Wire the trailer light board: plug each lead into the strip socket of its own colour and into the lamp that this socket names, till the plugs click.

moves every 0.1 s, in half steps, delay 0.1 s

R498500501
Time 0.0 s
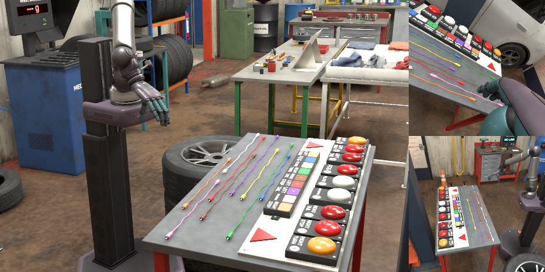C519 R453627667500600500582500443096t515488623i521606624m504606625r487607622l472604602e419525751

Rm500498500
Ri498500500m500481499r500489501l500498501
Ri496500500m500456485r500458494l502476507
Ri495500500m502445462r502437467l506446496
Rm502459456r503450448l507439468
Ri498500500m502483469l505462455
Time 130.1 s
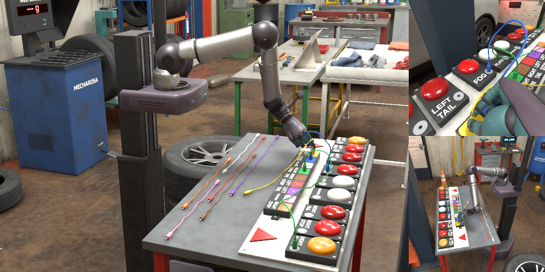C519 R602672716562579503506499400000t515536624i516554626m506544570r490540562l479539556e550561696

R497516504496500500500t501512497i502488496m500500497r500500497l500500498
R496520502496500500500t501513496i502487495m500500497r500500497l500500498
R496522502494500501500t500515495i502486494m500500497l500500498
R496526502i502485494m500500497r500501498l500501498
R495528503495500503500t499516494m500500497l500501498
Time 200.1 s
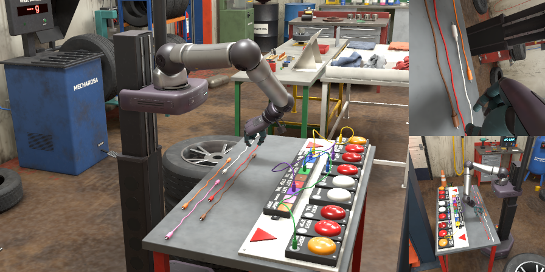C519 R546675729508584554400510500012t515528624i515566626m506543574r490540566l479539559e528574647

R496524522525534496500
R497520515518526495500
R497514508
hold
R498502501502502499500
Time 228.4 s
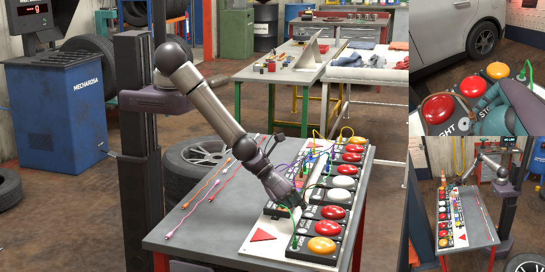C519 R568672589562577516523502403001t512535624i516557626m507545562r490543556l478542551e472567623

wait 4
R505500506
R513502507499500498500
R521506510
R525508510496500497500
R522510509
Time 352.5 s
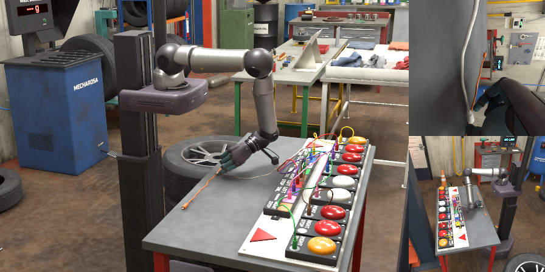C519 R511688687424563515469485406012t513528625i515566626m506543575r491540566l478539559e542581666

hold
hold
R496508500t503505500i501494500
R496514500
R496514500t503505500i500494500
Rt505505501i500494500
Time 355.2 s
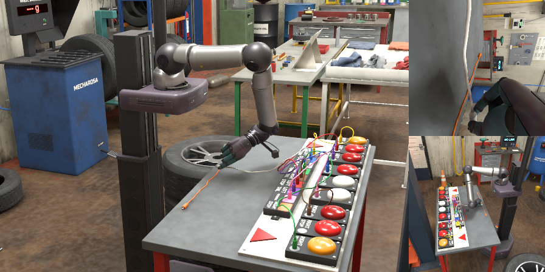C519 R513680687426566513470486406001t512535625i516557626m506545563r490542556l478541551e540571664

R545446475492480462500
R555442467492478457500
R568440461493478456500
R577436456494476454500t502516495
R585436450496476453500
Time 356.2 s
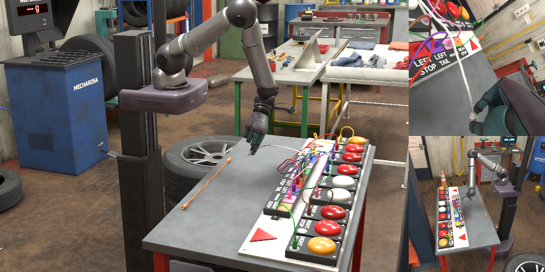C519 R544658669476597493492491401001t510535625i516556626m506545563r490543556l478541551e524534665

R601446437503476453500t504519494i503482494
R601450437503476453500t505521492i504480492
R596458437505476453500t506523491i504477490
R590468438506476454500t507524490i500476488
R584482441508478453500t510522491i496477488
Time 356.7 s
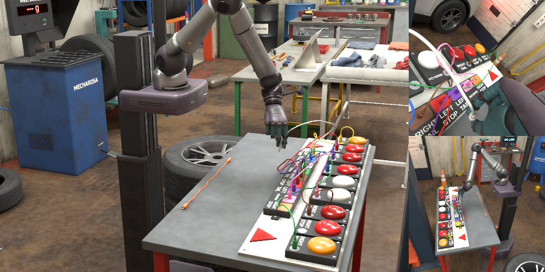C519 R566648657509599494506493400000t504541622i521554626m506545563r490543556l478541551e513526662

R578496447508478453500i503475487e472518454
R572516452509478453500e477540438
R566538457512476453500i503481490e482566421
R556564465515476454500e483598405
R546590472516476456500e479632392
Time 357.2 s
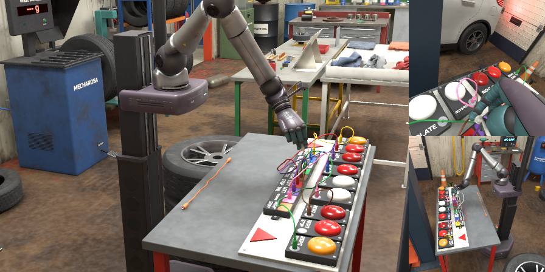C519 R583650647539592504520495402000t497547618i518546623m506545563r490543556l478541551e508534650

R535602480514480461500e476650396
R526602489511486469500t518511497
R516588496507492478500
R508568503
R502546504502498495500
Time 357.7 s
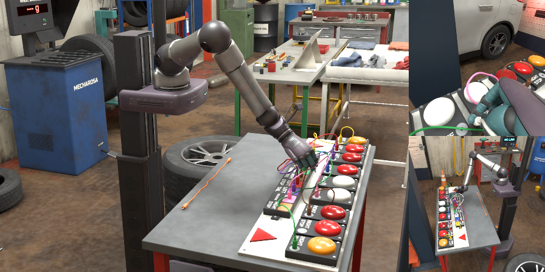C519 R591668644557581516531497405000t500553616i519541621m506546563r490543556l478541551e506559635

R499524503t517502502i501495498
Rt516496505i500501501r499501499
hold
Rt516498504
Rt516501502i500499499
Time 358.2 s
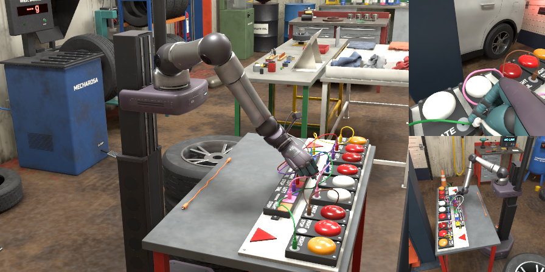C519 R591672644558580517531497405000t500548619i519542622m506545563r490543555l478542551e506562634

hold
hold
Rt508505499i500497499
R501498502t508507498i501495498r500500501
Rt508509497i501493497
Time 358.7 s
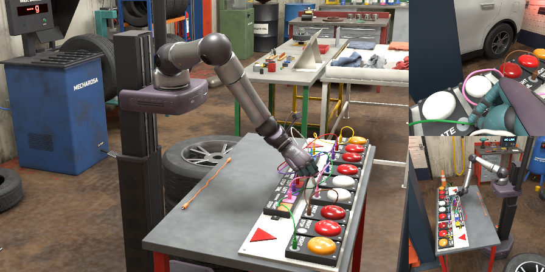C519 R591672644558580517531497405000t508549620i519541621m506545563r490543555l478542551e506562634

Rt508511496i501490495
Rt508512494i501489493
Rt508513494i502488493r500500499
Rt508513494
hold
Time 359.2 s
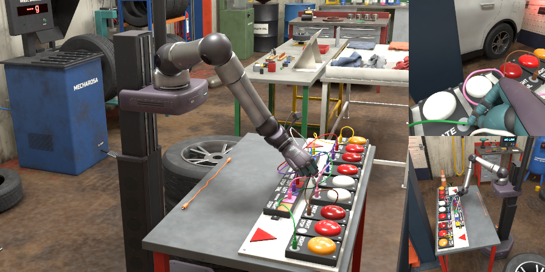C519 R591672644558580517531497405000t509551620i519538620m506545563r490543556l478541551e506562634

Ri502490494
R498498501
R485486497t508507497i501496497m500500502r500500502l500500501
R468468494t506492502i498512503m500500504r500497503l501499503
R444448488t506480504i496525505m500500507r500498505l501498507
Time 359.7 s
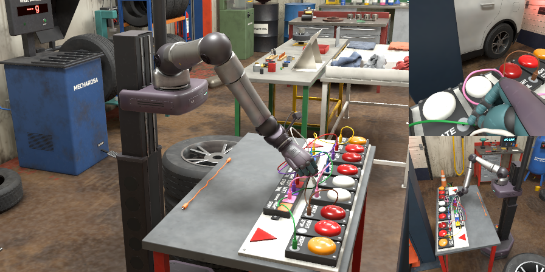C519 R590670644558580517531497405000t509550619i519539620m506545565r490542557l478541552e505561634

R424434487t506478505i496527506m500499509r500498508l500498505
R404434493m500499507l500499504
R393442501r500500504l500500503
R386456509r500500502e409450493
R381466514t501498500e406464492
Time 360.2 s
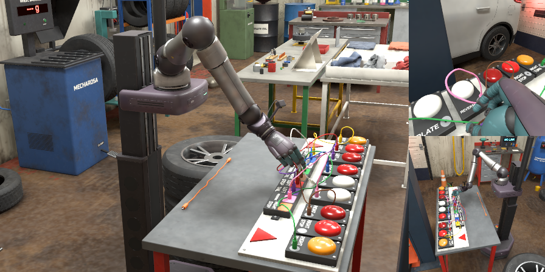C519 R572659642558580517531497405011t515529624i515565625m506544574r490540566l478539559e490547633

R378480517t500499500
R377492518
R378508520
R380518521
R391524520
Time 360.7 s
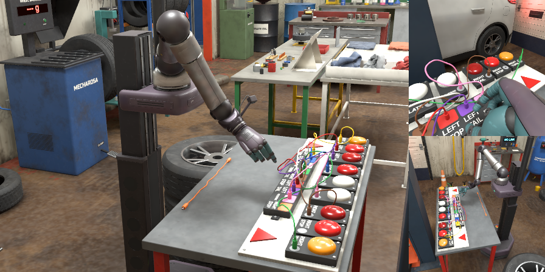C519 R547658645558580516531497405012t515528624i515565625m506544574r490540566l478539559e471546630

R407522516
R437516512
hold
R486504503
R496500502
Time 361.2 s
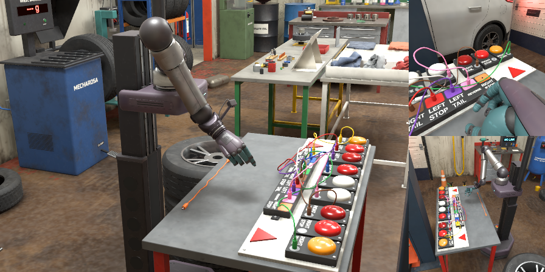C519 R535661648558580517531497405012t515528624i515565625m506544574r490540566l478539559e462549629

hold
hold
R512486505494494505500t500495500i500505500e517480507
R528474510489486510500
R547458517482478518500
R557448520478472523500t500499500
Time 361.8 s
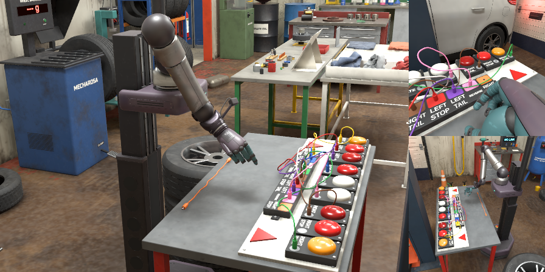C519 R538658648553583516537495407019t515523624i515570625m506544574r490540566l478539559e467544631

R565442523475468526500
R568440524473466527500
R568440524474464529500
R568444524473464527500
R570450523473466527500
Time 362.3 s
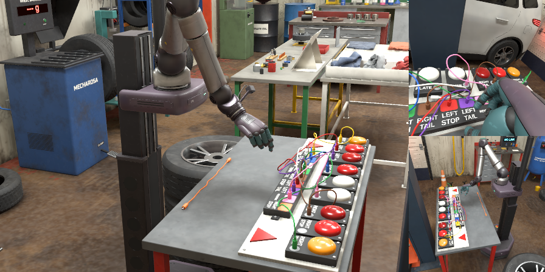C519 R551647652533594511559488420019t515523624i515570625m506544574r490540566l478539559e485523648

R570458523473466527500
R571466520473466527500
R573476519473466527500
R573490516473466527500
R573504515473466527500
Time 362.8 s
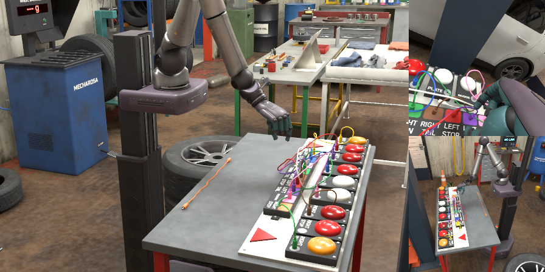C519 R565641656513599498578488439019t515523624i515570625m506544574r490540566l478539559e499513668

R571514511473466527500
R565520509475468526500
R556518508479474520500
R541514506485480514500
hold
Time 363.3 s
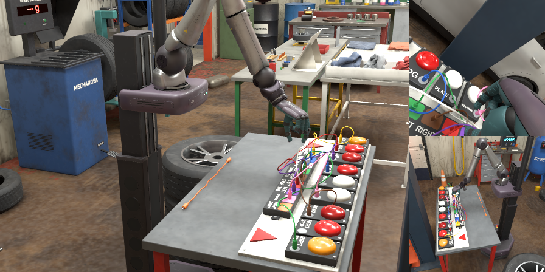C519 R577645657499599484590494457019t515523624i515570625m506544574r490540566l478539559e513515680

R510502502496494505500
hold
hold
R497500499
hold
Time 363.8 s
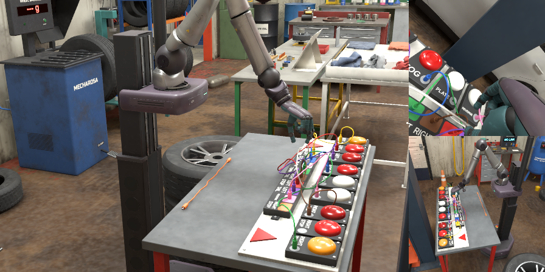C519 R578645657497598482591495460019t515523624i515570625m506544574r490540566l478539559e515516681

hold
hold
R495500498
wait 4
R497520499
R498540501e519532463
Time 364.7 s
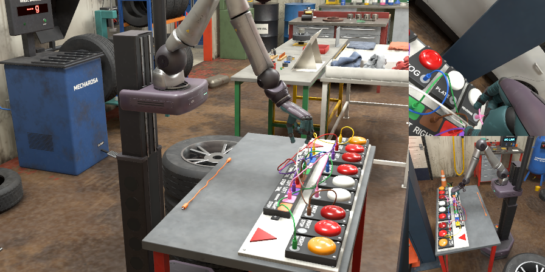C519 R578646657497598482591495460019t515523624i515570625m506544574r490540566l478539559e515516681

R500558500e528546454
R500560500e528550454
R500550500e526542467
R497536499e519532477
R498520501e512518487
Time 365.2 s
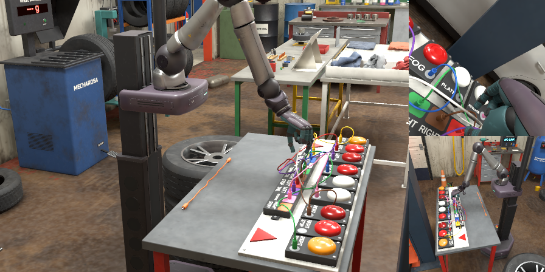C519 R578656657497598482591495460019t515523624i515570625m506544574r490540566l478539559e520525673

Re505510493
hold
hold
hold
Rt500505500i500495500
hold
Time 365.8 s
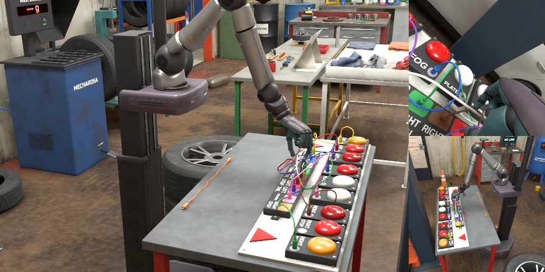C519 R578658657497598482591495460019t515523624i515570625m506544574r490540566l478539559e521526672

Rt500505500i500495500
Rt500504500i500495500
Rt500504500i500495500
Rt500504500i500494500
Rt500504500i500494500
